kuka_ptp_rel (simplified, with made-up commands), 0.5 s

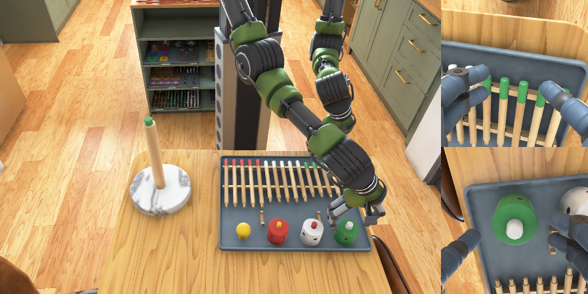R joints -10 44 43 37 -69 111, 720 -40 1029, 0 0 -100, -32 -95 0, 66, tips 0 -42 145, 12 41 147, -12 41 146. L joints -30 7 99 -29 -109 -88, 456 35 1013, -7 -20 -98, 31 93 -21, 50, tips 0 34 145, 12 -33 147, -12 -33 147. Torso joints 816. Base. Camera 1083 -509 1762, -68 23 -69, 31 95 0

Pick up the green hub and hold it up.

R: PTP_REL {A1 0.05, A2 1.35, A3 -5.12, A4 1.04, A5 2.95, A6 -2.58}
R: GRIP(55.2)
R: SET_thumb({thumb_x 0.0, thumb_y 5.2, thumb_z 0.0})
R: SET_index({index_x 0.0, index_y -5.6, index_z -0.5})
R: SET_middle({middle_x 0.0, middle_y -5.3, middle_z 0.0})
L: GRIP(50.5)
